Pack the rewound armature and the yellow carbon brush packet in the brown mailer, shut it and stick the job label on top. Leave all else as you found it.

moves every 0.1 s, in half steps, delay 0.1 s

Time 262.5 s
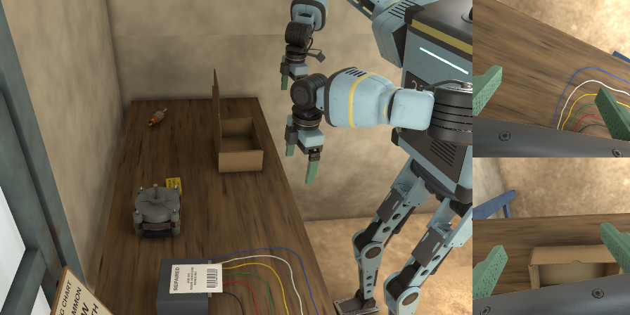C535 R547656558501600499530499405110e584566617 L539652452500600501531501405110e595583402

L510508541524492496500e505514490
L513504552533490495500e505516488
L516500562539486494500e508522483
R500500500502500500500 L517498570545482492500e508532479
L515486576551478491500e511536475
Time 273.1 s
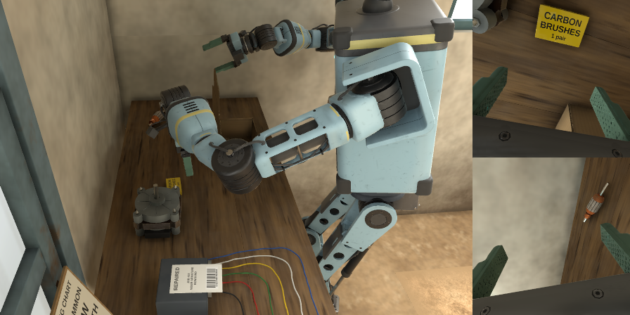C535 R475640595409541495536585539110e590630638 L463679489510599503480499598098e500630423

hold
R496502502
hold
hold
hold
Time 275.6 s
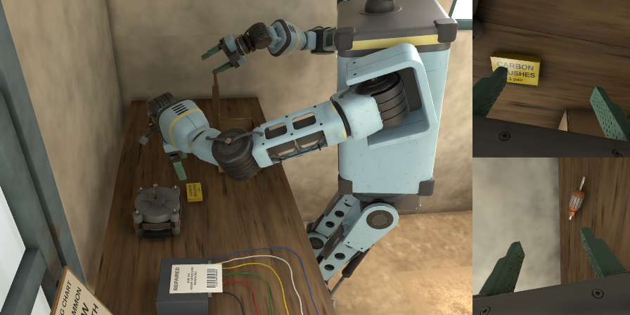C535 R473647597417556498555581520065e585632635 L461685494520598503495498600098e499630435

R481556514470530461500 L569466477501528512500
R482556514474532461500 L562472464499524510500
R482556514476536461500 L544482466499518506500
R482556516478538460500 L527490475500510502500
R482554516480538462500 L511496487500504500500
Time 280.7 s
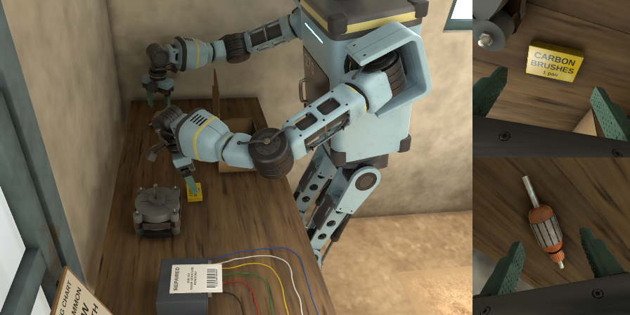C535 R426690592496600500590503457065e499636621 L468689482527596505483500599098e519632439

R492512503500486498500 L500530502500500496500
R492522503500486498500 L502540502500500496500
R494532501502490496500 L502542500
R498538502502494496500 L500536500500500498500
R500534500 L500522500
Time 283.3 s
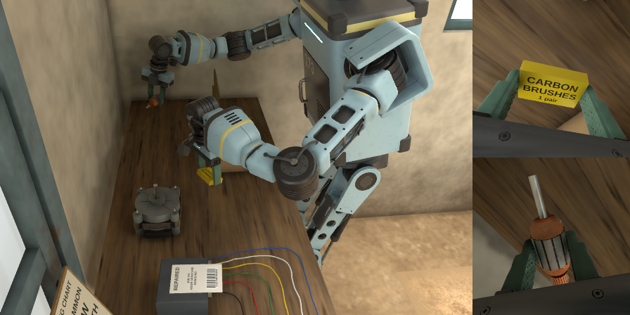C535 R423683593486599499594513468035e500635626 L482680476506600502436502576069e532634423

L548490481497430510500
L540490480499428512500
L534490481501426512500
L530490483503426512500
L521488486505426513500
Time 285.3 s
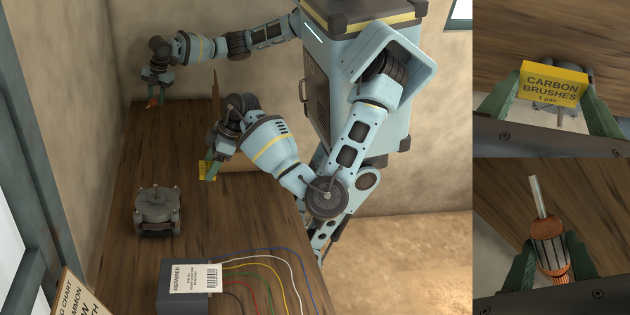C535 R423683593486599499594513468035e500635626 L479668468460592495512500401069e550650421

hold
L502500500
hold
hold
B497501498
B487503494
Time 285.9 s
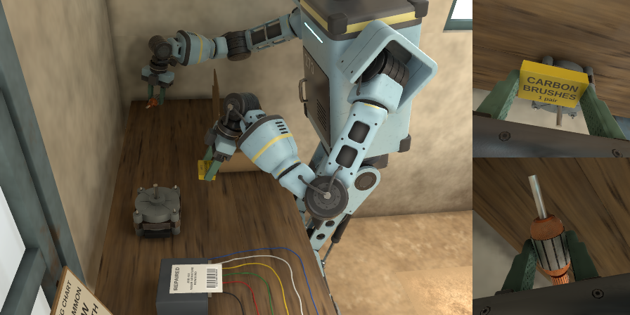C535 R423683593486599499594513468035e500635626 L478668468460591495512500401069e550650422

B474505487
B461508480
B450510475
B443511473
B440512471
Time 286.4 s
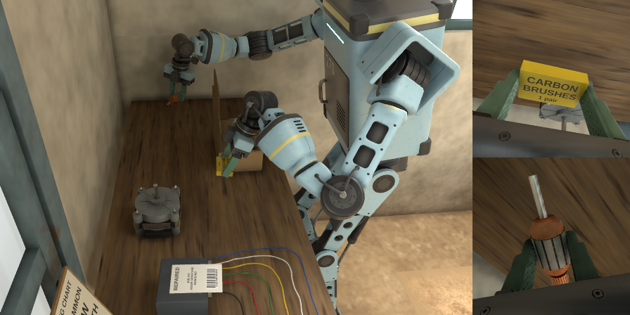C535 R447683602486599500592512462035e521635629 L493668474459591498506500400069e560650422

B442512471
B447512473
B454510477
B464507482
B476504488
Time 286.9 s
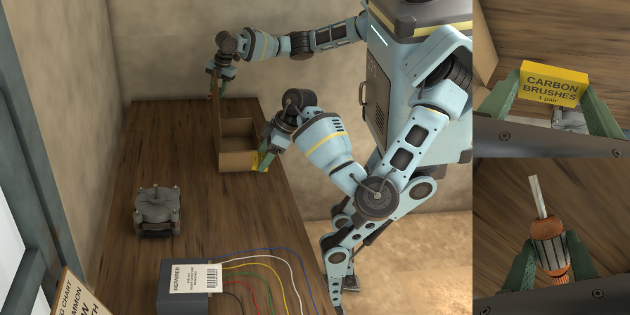C535 R484683612486599501587513453035e562635632 L518668480459591502496500400069e579650422

B490502495
hold
hold
hold
hold
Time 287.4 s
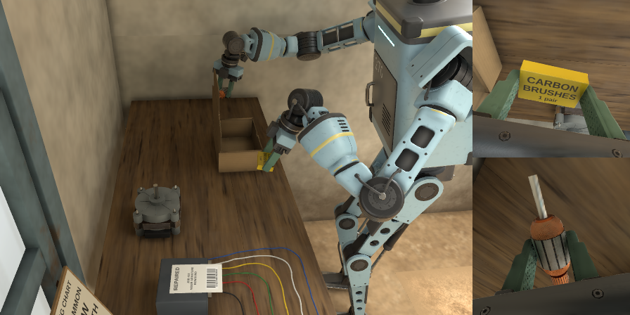C535 R488684613487599501587512452035e570635632 L520669481459591502494500400069e583650422

hold
hold
hold
hold
hold
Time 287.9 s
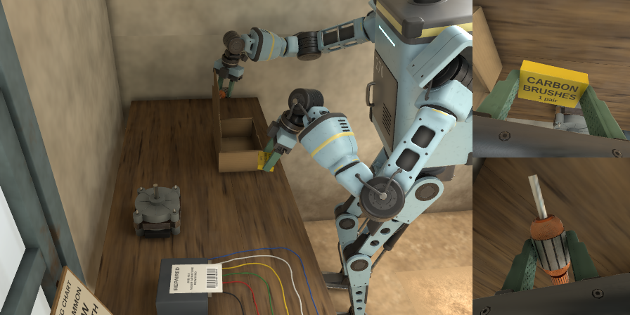C535 R489683613486599501587513452035e570635632 L521668481459591502494500400069e583650422

R504490482500496502500 L495500506500494500500
R508484461500490502500 L487500513500488500500
R513476431502482504500 L478500518500484500500
R518468403503476506500 L476500522500480500500
R521464386503474508500 L480498518500482500500
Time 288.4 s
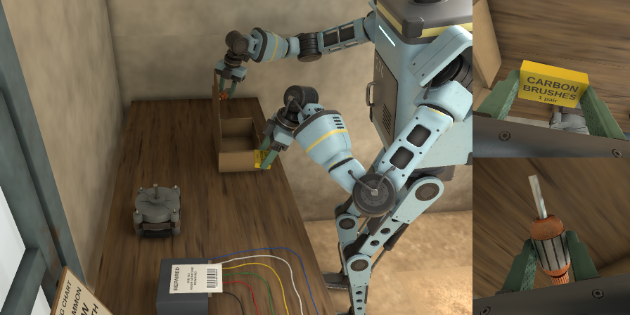C535 R491679602484599500591515461035e570636631 L517668484459591499504500400069e580651426

R522468380503472508500 L484498515500486500500
R524474378503470508500 L491498507500492500500
R522478378503470508500
R522484376505470509500 L500500500
R525490374505470509500
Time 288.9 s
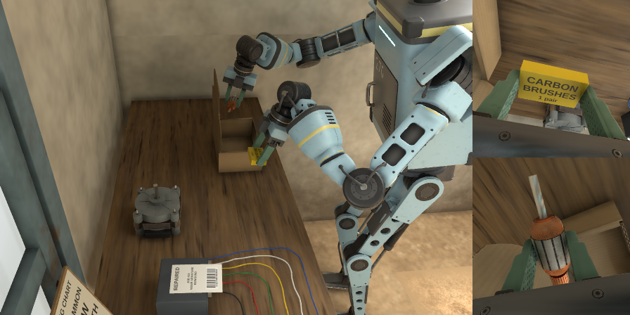C535 R497672569476597498596524487035e567639620 L514668486460591495513500401069e576652433

R524498380505472509500
R521502392505474509500
R514502419503480506500
R509500449502488504500
R504500476502494502500
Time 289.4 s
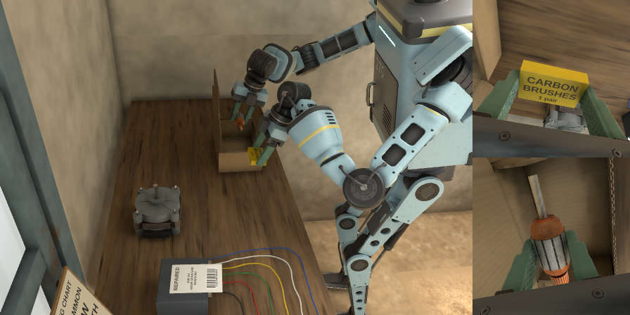C535 R503672541470595496595531511035e563639604 L514668486460591495512500401069e576652433

hold
hold
hold
R504508500501500494500
R506522501501500488500
R508542501502502480500
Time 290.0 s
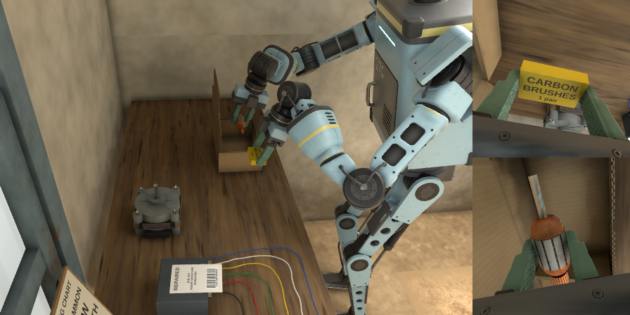C535 R503674539471596497595529512035e562639602 L514668486460591495512500401069e576652433

R510558503503502472500
R512566503503500470500
R510566503503500472500
R508562501502500480500
R504552500501500490500
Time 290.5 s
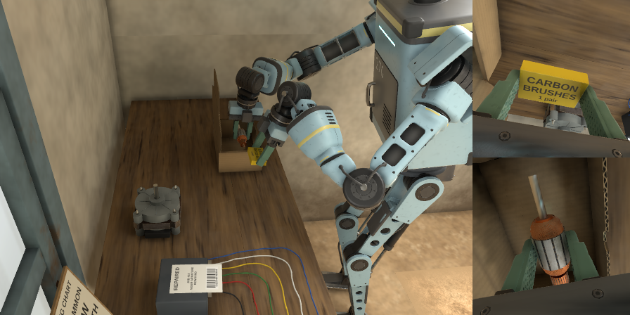C535 R506690540495600499599505512035e562640595 L514668486460591495512500401069e576652433

R502540500
R500530500
R500518500
R500510500500500500518
hold
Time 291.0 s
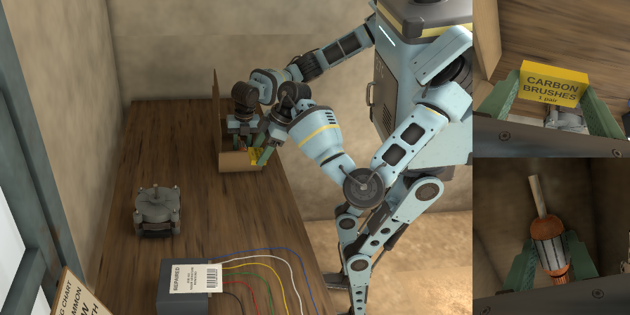C535 R507701540500600500599500512035e564642592 L514668486460591495512500401069e576652433

hold
hold
hold
hold
R500498500
R500490500
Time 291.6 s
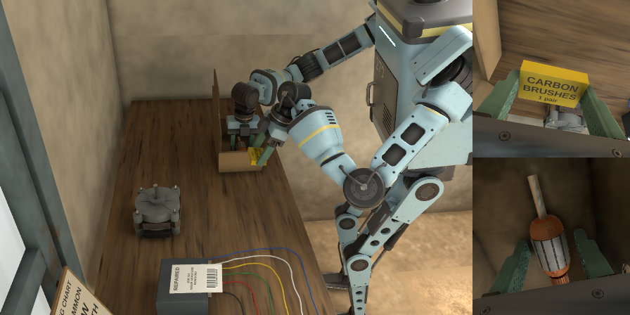C535 R507701540500600500599500512053e564643591 L514668486460591495512500401069e576652433

R500478500
R498458500500500504500
R498438500499500508500 L500500502
R496420500498500520500 L493502513
R494410501497500532500 L483504532
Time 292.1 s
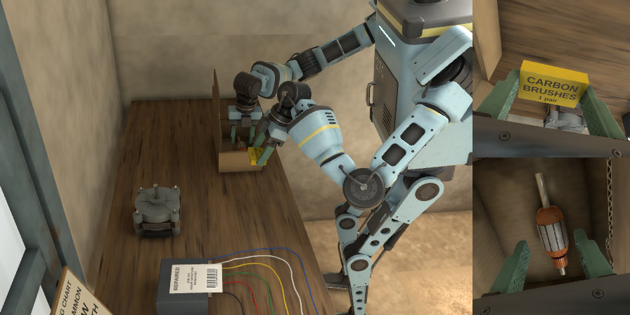C535 R506690540495600499599505512053e563641594 L514668487460591495512500401069e576652433

R494404516495500532500 L472506563
R497402534491498525474 L463506589
R498408558489498511500 L459506606
R498414576488498495500 L460506615
R491420586489498487500e491452565 L464506617
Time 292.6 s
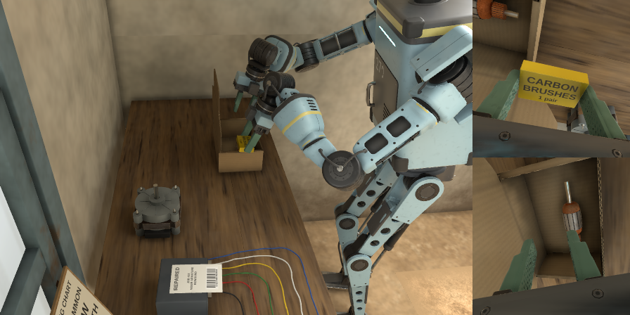C535 R505664550474596492596527511030e563638609 L505670508460591495512500401069e567652450

R481422587488498483500e489434567 L468506617
R466432583484498480500e486424555 L471512606
R448444575482498478500e483428530 L475522588502500498500
R438464558484498480500 L480542556503500494500
R434480538488498483500 L485556527501500492500
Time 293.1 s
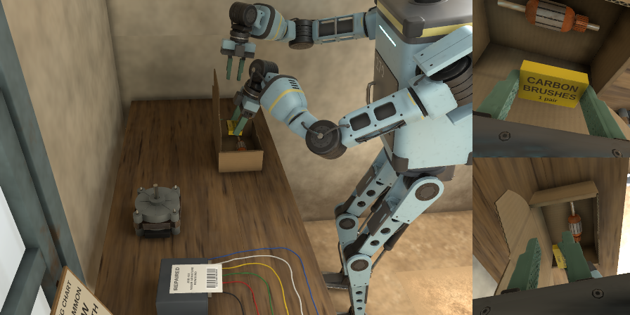C535 R495646572492597478599511511027e560621624 L497675536461592495513500401069e561645476

R436492520489498485500 L489564509501502490500
R443500510491498489500 L490568501503502490500
R455506506495498493500 L492568499503500492500
R472506501 L492560499
R486506499500500500500 L492548499500500498500
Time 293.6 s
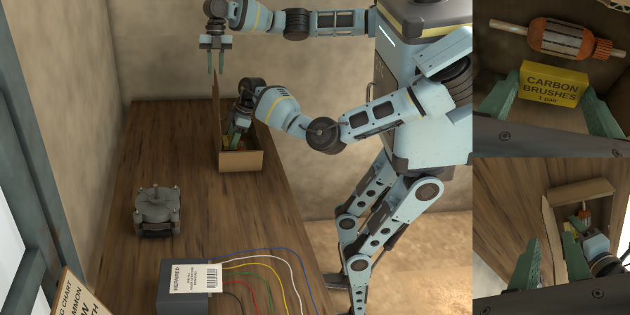C535 R481645576504595469599500513027e552608611 L494692538469595496512500401069e562646483

L494538499
L496524500
R500500500 L500514500500500500519
L500506500
hold
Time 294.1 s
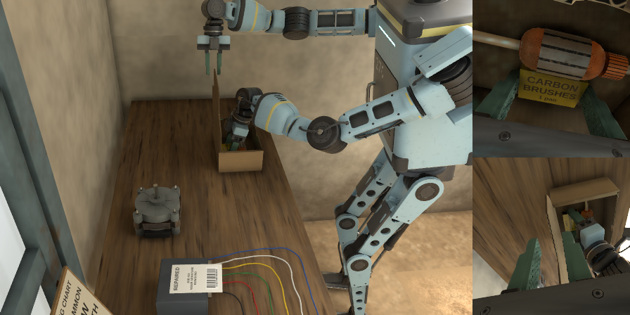C535 R480646576504595469599500513027e552607609 L493700538470595496512500401077e563647485

hold
hold
hold
L500490500
L502478500e493496489
L506458501500500502500e492494483
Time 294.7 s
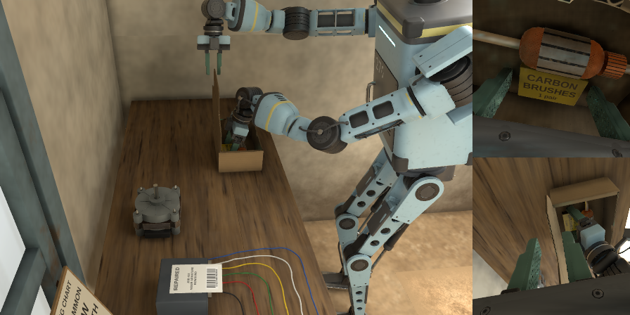C535 R480646576504595469599500513027e552607609 L493699538470595496512500401088e563647485

L510442501500500504500
L510424501499500506500
L512416497499500508500
L516414483499506510500
L520422464497516508460
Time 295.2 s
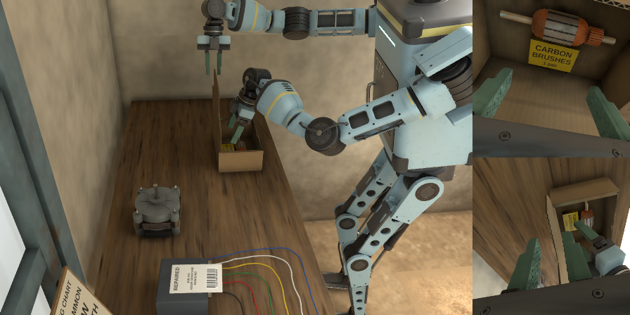C535 R480646576504595469599500513027e552607609 L496680537464593496511500401088e561645480

L525440434494528499460
L529456410493540493460e496498401
L526466396493552489460
L523466392493560487472
L514464399495566487500
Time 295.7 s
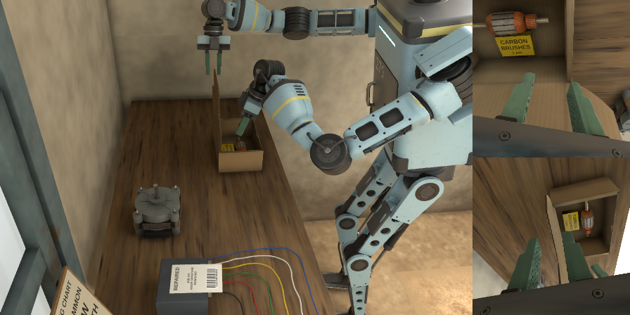C535 R480646576504595469599500513027e552607609 L503665516467594504476496403032e560645458

L505460408495570489500e500454398
L491460427497572492500e492440415
L479460446501572492500e489444445
L467460469503570494500
L457460488504568498500
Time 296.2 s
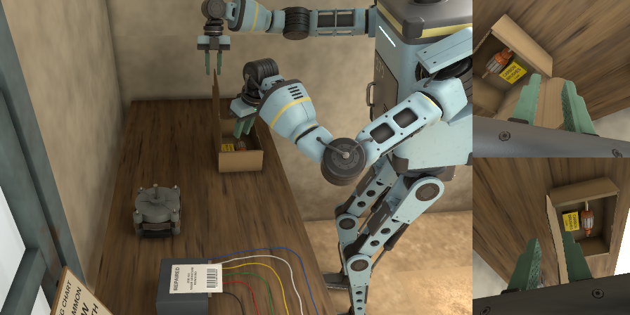C535 R480646576504595469599500512027e552607609 L501654496483597520421498439026e560633434

L449462503506564501500
L448466513506558501500
L458476516504542500500
L473486513504526502500
L487494507502512502500
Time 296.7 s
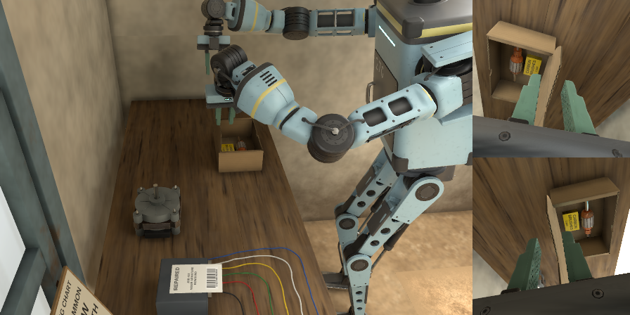C535 R480646576504595469599500512027e552607609 L489646498496595530401501484026e552622441

hold
hold
L500500500
hold
R500506498502500500500 L500508500504500500500
R500514496 L498516502508500501500
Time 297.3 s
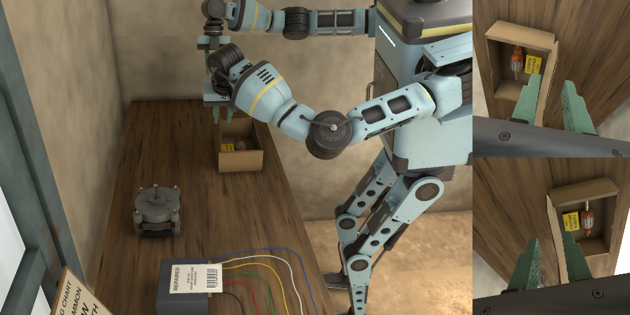C535 R480646576504595469599500512027e551607609 L488645498496595531401500487026e551620442

R501524494504500500500 L498530502514500501500
R501530494506500501500 L498540502520500502500
R501536492508500501500 L498546502524500502500
R501538490508500501500 L498546502526500505500
R501538492508500501500 L498546504524500504500
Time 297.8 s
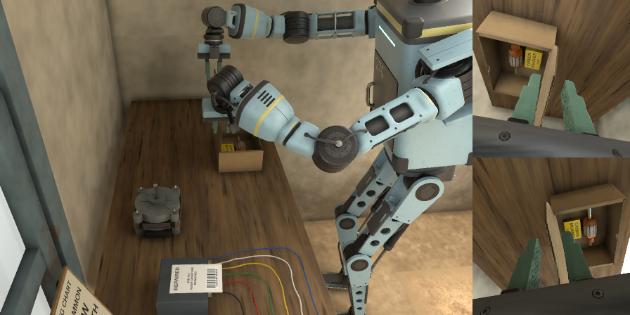C535 R480654574503597474599500513027e552610608 L488655499494588547401500488026e555628439

R501536492508500501500 L500544504522500502500
R501526494 L500532502516500502500
R500516496502502500500 L498520500510500501500
R500508500502502500500 L498510500
L500504500502500500500
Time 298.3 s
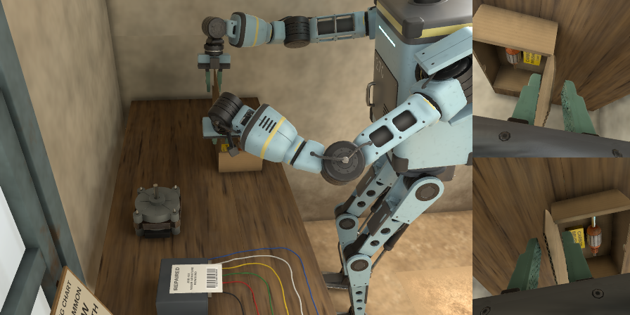C535 R480661572503598479599500512027e552614606 L487664499493580559401500488026e560636437

R500500500
R500500500500500500474 L500500500500500500474
hold
R500500500
hold
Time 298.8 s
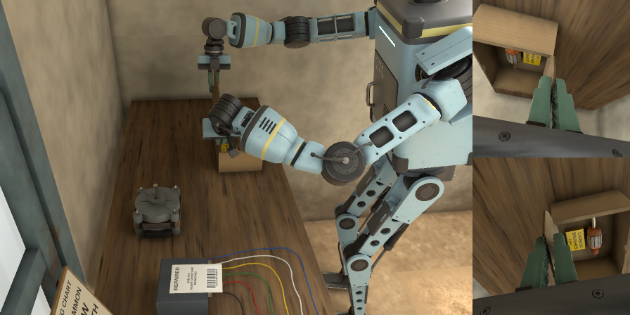C535 R480661572502598479599500512003e552614606 L487664499493580560401500488003e561637437

hold
hold
R504500498500506502500 L504500500500492500500
R508500499500518502500 L510500503500480498500
R514500497498532500500 L516500506500466498500
R519500496498544500500 L521498508500454498500
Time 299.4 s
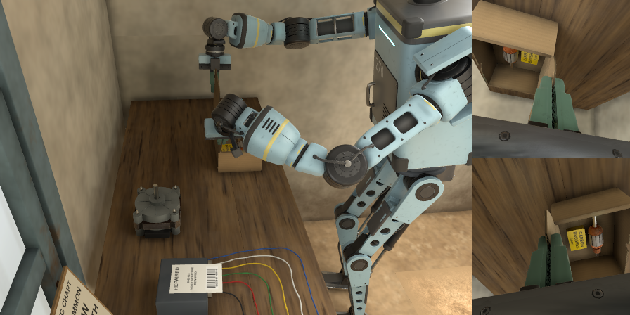C535 R481661572501598480600500505002e553616608 L488664499488580559402499481002e563639435

R521500492498554500500 L525498513500446498500
R523500490498558500500e519530532 L524498517500442498500
R523500488498558500500 L524498519502442498500
R521502486498558500500 L522500520502442498500
R520502484498560500500 L520500524500442498500
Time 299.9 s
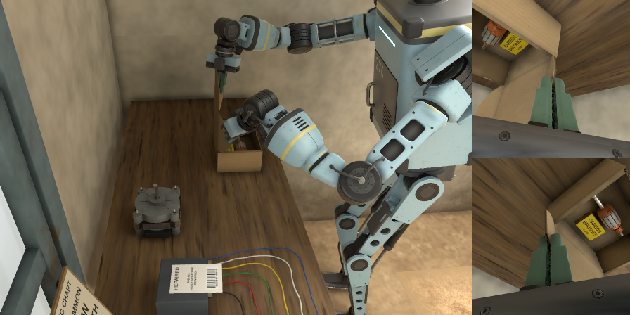C535 R486661571491598481590500457002e557624616 L494664502461580546423499436002e572646430

R520502482498560500500 L518500526500442498500
R518502480498558502500 L515500528502442498500
R516504478498556502500 L513500529502442500500
R516504478497556506500 L511500529502444502500
R516506478495554508500 L511502529503446506500
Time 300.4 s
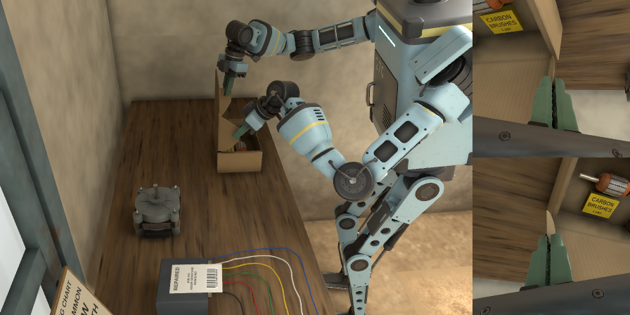C535 R491661567482598489553500415002e560630616 L499664508441579518469499405002e572654442

R516508479495550512500 L511504529503450508500
R518508482495544514500 L509504527503456512500
R518510484492536517500 L510508521503466514500
R517514488492526519500 L510510517502474518500
R517516492494516521500 L513512511502484520500
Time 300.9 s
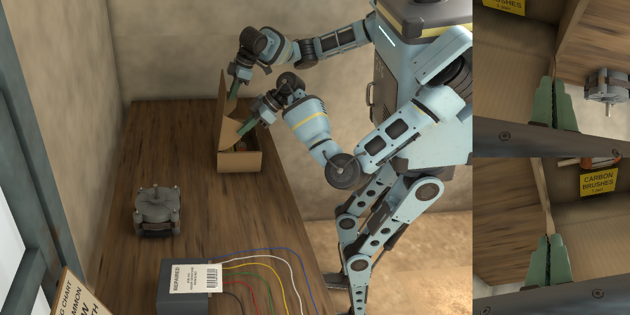C535 R496662563468595496511500401002e564638614 L501666515431572490514500401002e573659459

R519518496496508524500 L513512509500492524500e519514496
R518522498495502528500 L513514507497498526500e520512484
R518524500497500528500 L514516505497500528500
R518524502497496528500 L514518503495504528500
R518526504499494528500 L514518501493506527500
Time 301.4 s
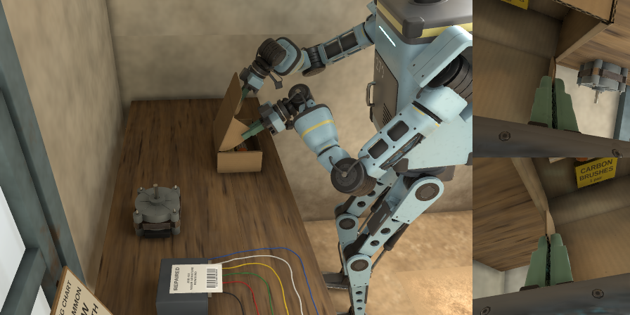C535 R500666562446584496503497400002e573647620 L504670516417553483522504403002e579663458

R516524504501494526500e541520534 L512516501493508525500
R514522503502494522500 L510516503494508521500
R510518501500494516500 L506510503494506516500
R508514501501494510518 L506508503497506510500
R504508498
